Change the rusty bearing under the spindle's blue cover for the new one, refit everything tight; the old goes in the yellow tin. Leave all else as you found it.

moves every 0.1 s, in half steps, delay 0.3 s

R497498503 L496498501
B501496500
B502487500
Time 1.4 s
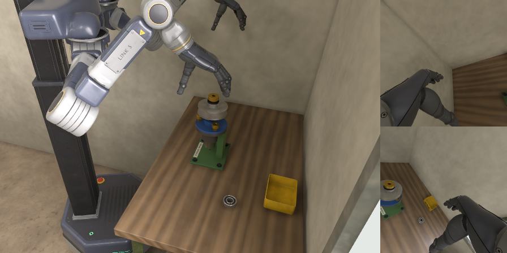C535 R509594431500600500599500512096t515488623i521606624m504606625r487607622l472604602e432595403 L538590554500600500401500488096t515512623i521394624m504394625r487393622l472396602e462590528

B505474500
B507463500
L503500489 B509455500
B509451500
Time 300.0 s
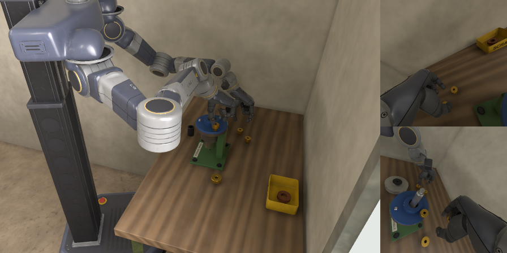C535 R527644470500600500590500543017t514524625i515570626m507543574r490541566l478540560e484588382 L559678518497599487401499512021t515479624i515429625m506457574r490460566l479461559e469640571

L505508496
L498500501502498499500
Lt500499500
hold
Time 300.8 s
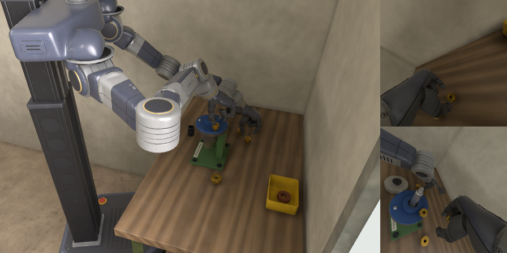C535 R527644470500600500590500543017t514524625i515570626m507543574r490541566l478540560e484588382 L566689514500600500401500488021t515479624i515428625m506457575r490460566l478461560e476637559

L496520501
L498518501
L498514501
hold
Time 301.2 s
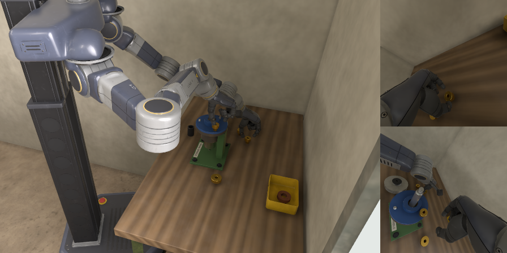C535 R527644469500600500590500543017t514524625i515570626m507543574r490541566l478540560e484588382 L566693514500600500401500488021t515478624i515428625m506457575r490460566l478461560e476638558

hold
hold
hold
Lt500496500i500502500
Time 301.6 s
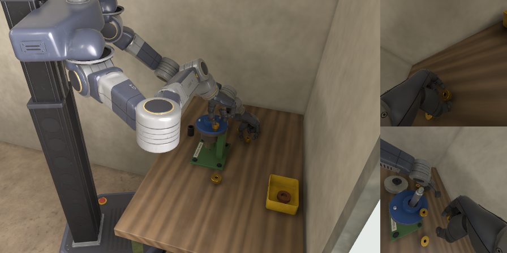C535 R527644469500600500590500543017t514524625i515570626m507543574r490541566l478540560e484588382 L566697514500600500401500488021t515478624i515428625m506457575r490460566l478461560e475639557

Lt500495500i500503500
hold
Lt500496500i500503500
Lt500496500i500503500
hold
Lt500496500i499503500
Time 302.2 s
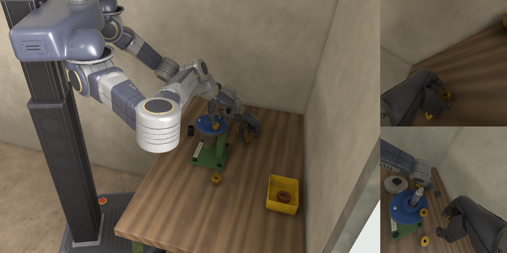C535 R527644469500600500590500543017t514524625i515570626m507543574r490541566l478540560e484588382 L566697514500600500401500488016t515474624i516430625m506457575r490460566l478461560e475639557

Lt500496500i499503500
Lt500501500i500504500
Lt500498499i500502499
Lt500492497i501507498m500500497r500500498l501500498
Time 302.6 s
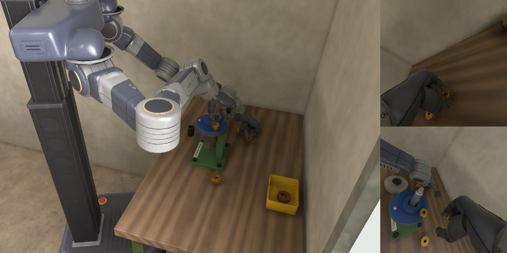C535 R527644469500600500590500543017t514524625i515570626m507543574r490541566l478540560e484588382 L566697514500600500401500488011t515471624i516433625m506457575r490460566l478461560e475639557

Lt501485496i501511497r500500497
Li502512497m500500497l501500497
Lm500500497r500500497
Li502513496m500500497r500500497l501500498
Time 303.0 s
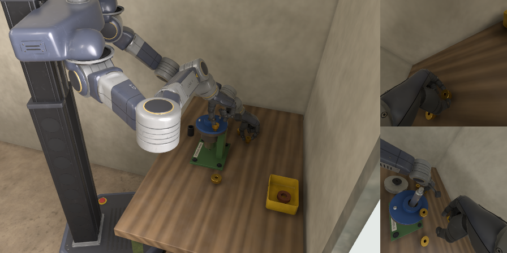C535 R527644469500600500590500543017t514524625i515570626m507543574r490541566l478540560e484588382 L566697514500600500401500488010t515470624i515434625m506457574r490460565l478461560e475639557

Lm500500497l500500498
Lm500500497r500500497l500500498
R498498501 L498496501
R498488494 L498484501m500500497r500499497l500499498
